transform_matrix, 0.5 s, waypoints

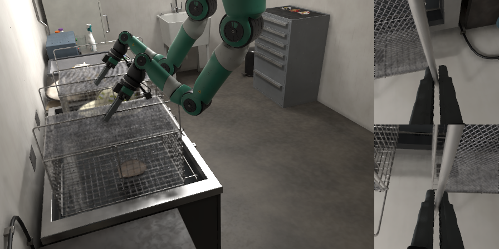R 452 -419 1143, 68 10 -73, -8 99 6, 6. L 420 -35 1144, 68 14 -72, -8 99 11, 6. Base. Camera 361 1061 1686, -19 -85 -49, -97 24 -6
right matrix: -0.728 -0.084 0.680 0.452 -0.019 0.995 0.102 -0.419 -0.685 0.062 -0.726 1.143; gripper: 0.006
left matrix: -0.733 -0.084 0.675 0.420 0.012 0.991 0.136 -0.035 -0.680 0.108 -0.725 1.144; gripper: 0.006
base: 0.000 0.000 0.000

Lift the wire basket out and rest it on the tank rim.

right matrix: -0.726 -0.091 0.682 0.449 -0.023 0.994 0.108 -0.390 -0.688 0.063 -0.723 1.219; gripper: 0.000
left matrix: -0.731 -0.090 0.676 0.417 0.006 0.990 0.139 -0.007 -0.682 0.106 -0.724 1.218; gripper: 0.000
